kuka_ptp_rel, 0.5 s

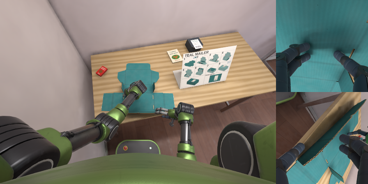R joints 11 -20 102 6 -82 -84, 351 -161 850, 22 69 -69, 21 66 72, 70, tips 0 -45 146, 12 43 147, -12 43 146. L joints -30 17 57 -36 -89 -49, 511 52 801, 17 -3 -99, -3 100 -3, 47, tips 0 33 145, 12 -33 147, -12 -31 147. Torso joints 763. Base. Head 0 64. Camera 88 -2 1747, 44 0 -90, 0 -100 0

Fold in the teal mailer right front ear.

R: PTP_REL {A1 -0.33, A2 3.11, A3 -1.41, A4 0.10, A5 -1.69, A6 -0.74}
L: PTP_REL {A1 0.01, A2 0.04, A3 -0.08, A4 0.00, A5 0.03, A6 0.01}
L: GRIP(55.5)
L: SET_thumb({thumb_x 0.0, thumb_y -1.0, thumb_z -0.2})
L: SET_index({index_x 0.0, index_y 1.6, index_z -0.1})
